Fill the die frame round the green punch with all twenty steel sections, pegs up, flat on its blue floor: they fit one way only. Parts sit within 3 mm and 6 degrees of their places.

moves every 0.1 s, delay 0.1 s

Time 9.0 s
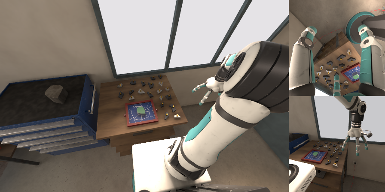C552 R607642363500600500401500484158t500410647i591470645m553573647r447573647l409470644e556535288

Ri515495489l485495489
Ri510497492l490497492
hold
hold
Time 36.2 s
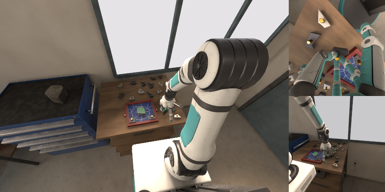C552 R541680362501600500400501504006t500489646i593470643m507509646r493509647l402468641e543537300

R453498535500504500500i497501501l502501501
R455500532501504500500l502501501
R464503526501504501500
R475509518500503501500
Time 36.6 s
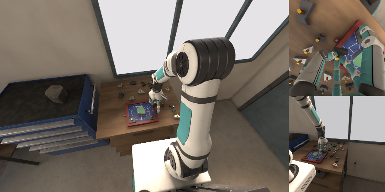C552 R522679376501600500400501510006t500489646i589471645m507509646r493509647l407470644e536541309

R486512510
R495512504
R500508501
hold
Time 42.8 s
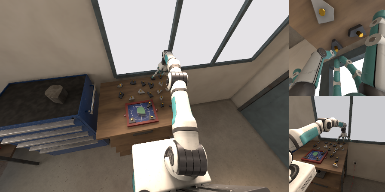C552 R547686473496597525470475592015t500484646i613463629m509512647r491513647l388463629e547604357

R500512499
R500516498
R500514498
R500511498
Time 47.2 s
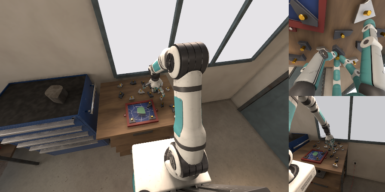C552 R527678406512598515552480583006t500488646i599467640m507509647r494508646l410471645e535550323

R482498440497523502500
R483498443498521501500
R487502452498518501500
R491508465498514502500
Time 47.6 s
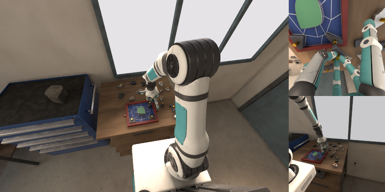C552 R519678381515599509577483562006t500488646i599467640m507509647r494508646l410471645e532543311

R495511480499508501500
R498511491
R500508496499501501500
Rr508491493l501500500
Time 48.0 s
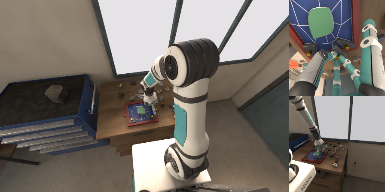C552 R517683373514599506583485554006t500488646i599467640m507509647r494508646l410471645e530542309

hold
hold
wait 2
R501499500
R501499501
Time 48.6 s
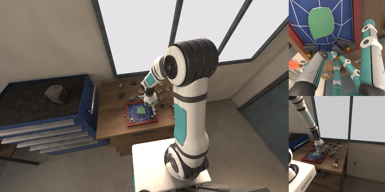C552 R517684373514599506583486554006t500488646i599467640m507509647r494508646l411471645e530542309

hold
hold
hold
R502499498501499501500
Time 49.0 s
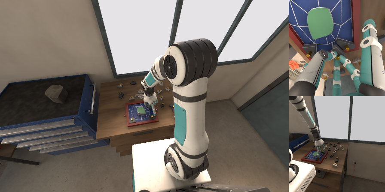C552 R517684374514599506583486554006t500488646i599467640m507509647r494508646l411471645e530542310

R503501497502498502500
R503503498502499502500
R502504499
R501505499
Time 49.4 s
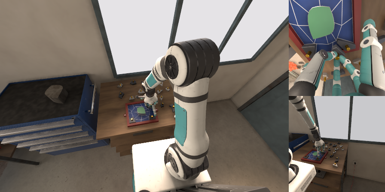C552 R517685373512599508583486555006t500488646i599467640m507509647r494508646l411471645e531542309

R501505499
R501504499
R501504499t501516490r508492494
R501504499
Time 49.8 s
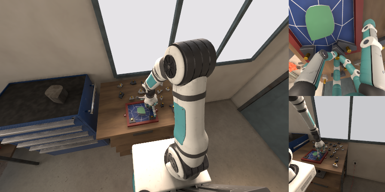C552 R517687373511599508583486555006t500488646i599467640m507509647r494508646l411471645e530543311

R501503500
R502503502
R502504501
R502504500
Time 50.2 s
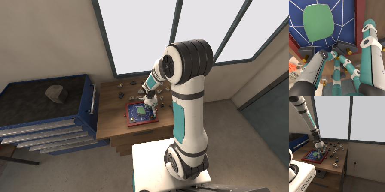C552 R517690374511599508583486555006t500488646i599467640m508509647r494508646l411471645e530544313

R501502499
R501500499
hold
hold
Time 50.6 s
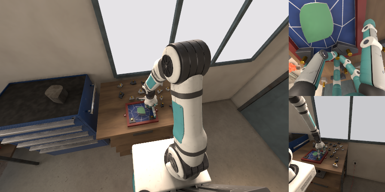C552 R518691374511599508583486555007t500488647i599467640m508510647r494508646l411471645e529545314

Rt501511494m493491494r505495496
Rt500503499m498498499r501499499
Rt500499500m500501500r500501500
Rr500501500
Rt500499499m500500499r500501499
Rm501500499r499501499
R501500500t500497500i501500499m502502500r498502500l498499499
Rt500497500m502503500
Rt500498500m501502500
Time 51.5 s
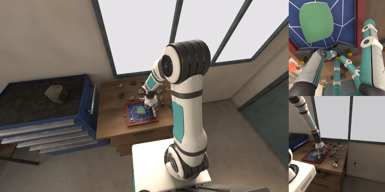C552 R518691374511599508583486555013t500485646i599468640m510512647r493510646l410471644e529545314

Rt500501500i507498495r499502500l489497494
Rt500501500i509497493r499502500l487496492
Ri509497492m499500499l487496492
R501497499i507498494l489496492
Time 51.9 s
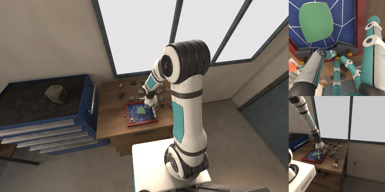C552 R518691374511599508583486555015t500485646i606465635m510513647r491512646l400468639e529545314

R501491499m499500500l492497494
R501486500i503499497l493498494
R501482502500498501500
R501481508499496501500l497499497
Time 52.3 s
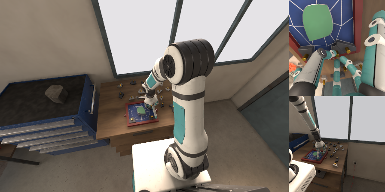C552 R517687374511599508582486555016t500484646i612464630m509513647r491513646l389464631e530544312

R501487519498493501500i504499497
R501494532498489502500i504499496
R501499544497484504500i503499497
R501499551496480504500
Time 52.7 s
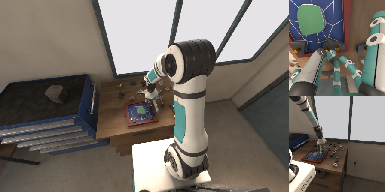C552 R517683385508600506574490566015t500484646i612464629m509513647r491513646l387464629e532544314

R501499553496480504500
R500499549497481503500
R501501538498485502500
R500502526498490502500
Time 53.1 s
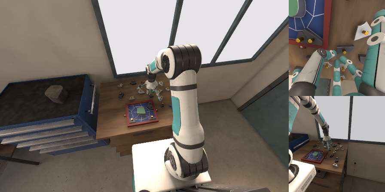C552 R517683406501600501553498585015t500485646i613463629m509513647r491513646l387464629e532554327

R501504514499495501500
R501505505500498500500
R501503500
hold
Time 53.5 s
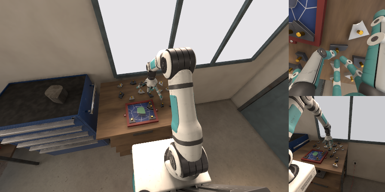C552 R517685412500600499546500589015t500484646i613463629m509513647r491513646l387464629e532559333

hold
R501506499t500497500m501501500r498502500
R501513499
R501517499t500498500
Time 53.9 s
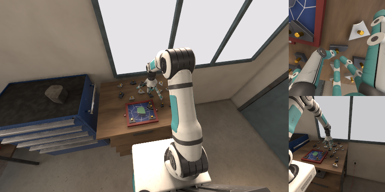C552 R517687412500600500546500589017t500483646i613463629m510513647r490513646l387463629e532560334

R500516499501500501500m501501500
R501511499
R501507499
hold
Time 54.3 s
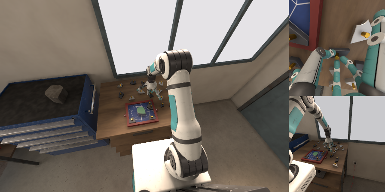C552 R517693412500600500547500589020t500482646i613463629m511514647r489515646l387464629e532563336

hold
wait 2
Rt500503500m498497500r502498500
Rt500505500m497496500r503497500
Rm497496500r503497500
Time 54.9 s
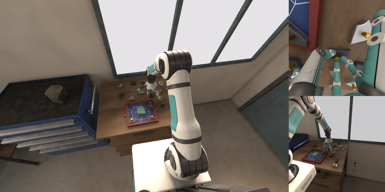C552 R516694412500600500546500589019t500482646i613463629m510514647r489514646l387464629e531563337

Rt500505500m497495499r503496500
Rt500505500m497495499r502496500
Rt500499500m497495500r503496500
Rm500500499r502497500
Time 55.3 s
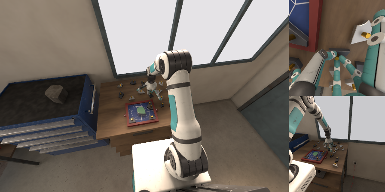C552 R516694412500600500546500589009t500487647i613463629m508510647r492511647l387464629e531563337

Rt500508496i498500502m496495496r503496497l502500502
Rt500515492i494502505m493492493r506492493l504501504
Rt500518490m491488491r508489491l506502505
Ri494502505l506502505
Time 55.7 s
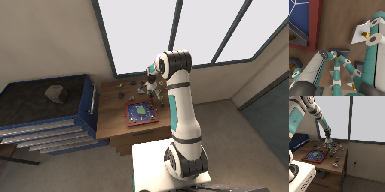C552 R516694412500600500546500589007t500489646i610464632m507509647r493509646l390464631e531563337

Ri494502505l506502505
R501495499t500515491i494502505l506502505
R501488499i494502504l506502504
R501478497500498500500i494502504l506502504
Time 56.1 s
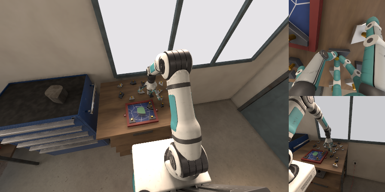C552 R516693412500600500546500589006t500489646i603467638m507509647r494509646l397466637e532563336

R500471492500495500500i493502504l506502504
R498469482500490500500i493502504l507502504
R496472470500483500500i494502504l507502504
R493481458500475500500i495502503
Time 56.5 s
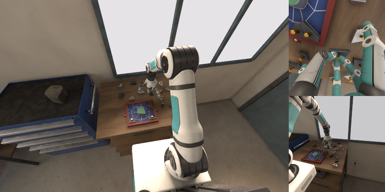C552 R516682406500600500536500593006t500489646i595469642m507509647r494509646l405469642e532556330

R491491448499469500500l505502502
R490497442499466500500
R491498440500465500500
R491498440500464500500
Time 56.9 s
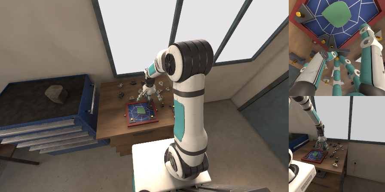C552 R511679384500600500489500599006t500489646i591471645m507509647r494509646l411471645e532545316

R490498440499464500500
R491499443499466500500
R492500449499469500500
R494504459499476500500
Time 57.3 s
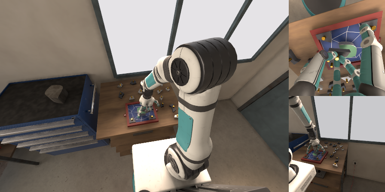C552 R507679359500600501441499581006t500489646i591471645m507509647r494509646l411471645e532538300

R496509471499483501500
R498512483499490501500
R500512493
R501508498500499500500
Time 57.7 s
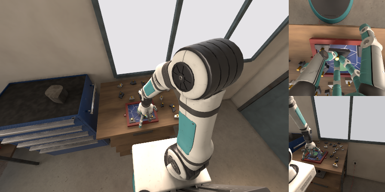C552 R505683348500600500424500565006t500489646i591471645m507509647r494509646l411471645e532537296

hold
hold
hold
R501498500500499500500
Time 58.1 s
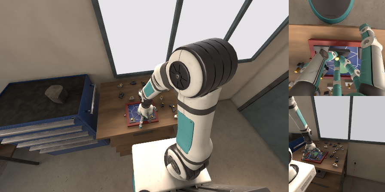C552 R505685348500600500424500565006t500489646i591471645m507509647r494509646l411471645e531537298

R501498500499497500500
R501499499
R501502499i499500500m492487491
R501504499
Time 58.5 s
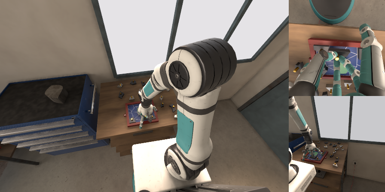C552 R505685348500600499422501563006t500489646i591471645m507509647r494509646l411471645e531537298

R501504499
R501504500
R501504499
R501504499
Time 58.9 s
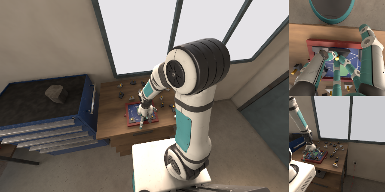C552 R505688348500600499422501563006t500489646i590471645m507509647r494509646l411471645e530538300

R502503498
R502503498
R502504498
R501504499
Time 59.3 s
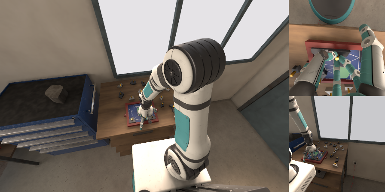C552 R505690348500600499422501563006t500489646i590471645m507509647r494509646l411471645e529539302

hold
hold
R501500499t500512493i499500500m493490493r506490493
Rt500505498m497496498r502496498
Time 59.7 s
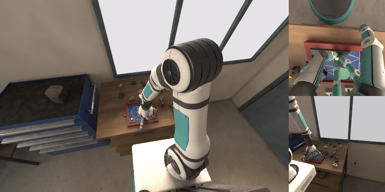C552 R505691348500600499422501563006t500489646i590471645m508508646r494509646l411471645e528540303

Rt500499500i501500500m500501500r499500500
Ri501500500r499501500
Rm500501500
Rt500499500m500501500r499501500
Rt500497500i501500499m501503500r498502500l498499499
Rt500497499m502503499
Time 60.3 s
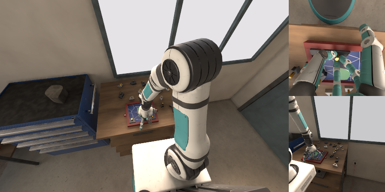C552 R505691348500600499422501563010t500487647i590471645m509510647r493511646l411471645e528540303

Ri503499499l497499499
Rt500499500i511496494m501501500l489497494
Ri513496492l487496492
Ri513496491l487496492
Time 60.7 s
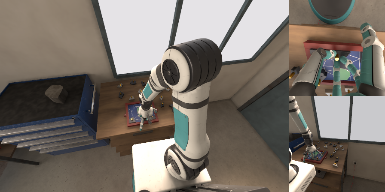C552 R505691348500600499422501563016t500484646i595469643m510513646r491513646l406470643e528540303

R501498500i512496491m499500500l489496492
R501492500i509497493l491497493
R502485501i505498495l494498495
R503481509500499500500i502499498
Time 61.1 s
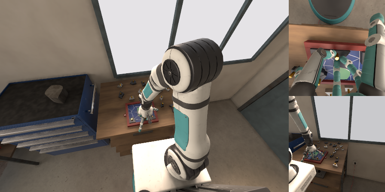C552 R505690348500600499422501563016t500484647i610464632m510513646r491513646l391465633e529539302

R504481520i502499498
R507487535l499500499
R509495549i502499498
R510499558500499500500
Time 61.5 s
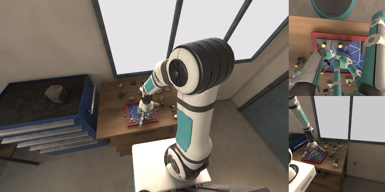C552 R507683357500600499422500562016t500484647i612463630m509513646r491513646l388464630e531539302

R510500562
R511499563l498499498
R512499563
R512499563501499500500
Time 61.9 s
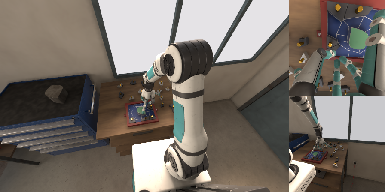C552 R511683383500600498421501561016t500484647i613463629m509513646r491513646l388464631e531546317

R511499563l500500499
R511499563
R511500563502499500500l499500499
R511500562l498499498
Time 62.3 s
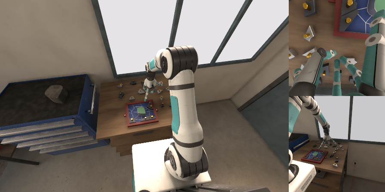C552 R515683411500600498420501561016t500484647i613463629m509513646r491513646l389464631e532558332

R510499559
R509499549l497499497
R507500537
R504503522
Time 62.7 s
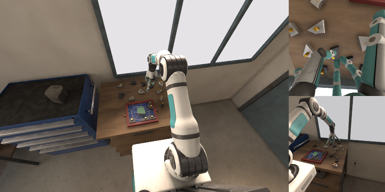C552 R519683436500600499420501560016t500484647i613463629m509513646r491513646l389464631e533576345

R502506509
R501504502
hold
hold
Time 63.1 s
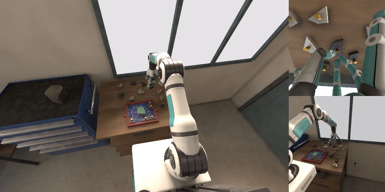C552 R520685442500600499420500560016t500484647i613463629m509513646r491513646l389464631e533582349

R500506500t500499500m501501500r499501500
R500513500t500498500m501502500r498502500
R500517499500499499500
R501516498r499501500
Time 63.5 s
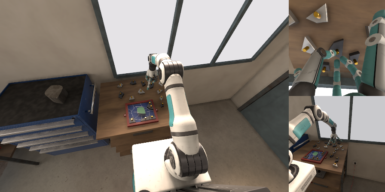C552 R520688443500600500420500560018t500483647i613463629m510514646r490514646l389464631e533584350

R501512498
R501507499
hold
hold
